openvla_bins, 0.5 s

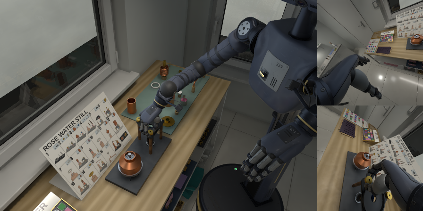R -38 120 1215, -1 75 66, -82 37 -43, 19, tips 15 28 124, 24 62 125, 6 62 126, -10 43 57, -22 41 51. L 272 147 679, -1 74 67, 94 -21 26, 96, tips 15 12 123, 21 -106 124, 4 -106 125, -13 -107 122, -28 -104 102. Base. Camera 1077, 2 -75 -66

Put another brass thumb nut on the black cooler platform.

127 132 131 128 131 131 9 128 128 128 128 128 128 128 128 128 128 128 128 128 128 128 128 128 128 128 128 128 255 128 128 128 128 128 128 128 128 128 128 128 128 128 128 128 128 128 128
